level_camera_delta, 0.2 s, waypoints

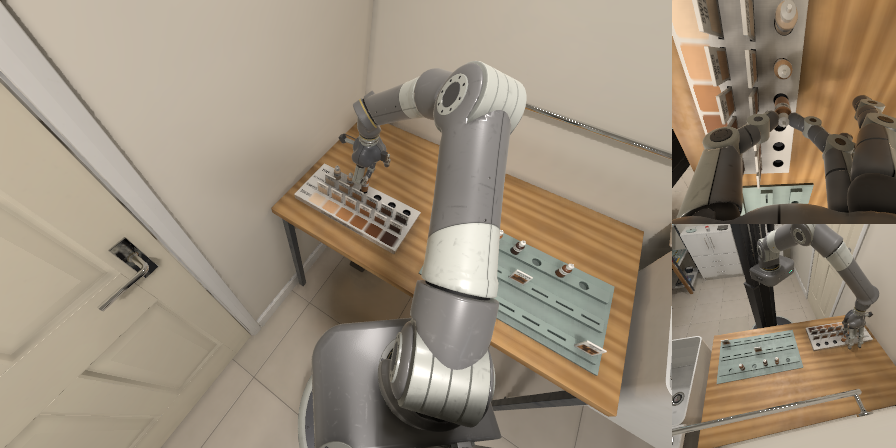R 105 790 714, 4 100 6, 56 -7 82, 10, tips 0 -18 175, 30 98 176, 0 15 177, -30 95 177. Base. Camera 894, 0 84 55, 100 0 0

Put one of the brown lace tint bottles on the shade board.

R498505500501500499490t500513495i500500500m500481491r500500500 B500500499
